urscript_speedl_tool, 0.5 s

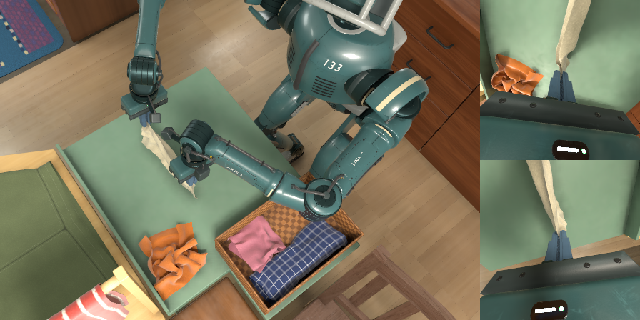R -210 1112 624, -11 99 -8, -79 -14 -59, 2. L -78 1112 454, -10 99 -8, 78 13 61, 3. Base. Camera 1212, 4 91 42, 100 -4 0

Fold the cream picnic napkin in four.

speedl(in_tool([0.001, -0.078, 0.023, -0.29, 0.01, -0.01]), a=5) # right
rq_move(255) # right
speedl(in_tool([-0.001, 0.076, 0.024, 0.29, 0.00, 0.00]), a=5) # left
rq_move(255) # left
set_base([0.000, 0.000, 0.000])
